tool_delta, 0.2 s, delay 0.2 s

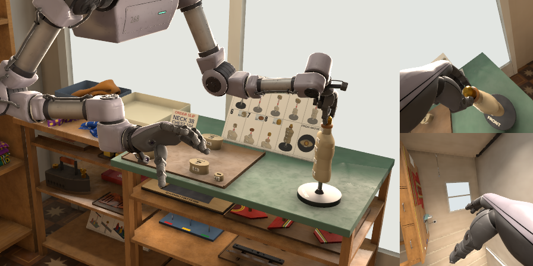R -28 495 1028, 41 32 -85, 75 -65 12, 96, tips 15 -12 123, 26 105 124, 5 106 125, -16 106 122, -40 102 103. L 424 608 1627, 0 100 1, -49 1 -87, 17, tips 14 -31 124, 22 -65 126, 5 -62 124, -11 -40 62, -27 -38 56. Base. Camera 896, 1 38 93, 100 -2 0

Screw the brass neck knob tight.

R500500500500500500500t500500500i500500500r500500500 L500499500500500587485t503481494i499514495m500507497r500499496l500499497 B500500500
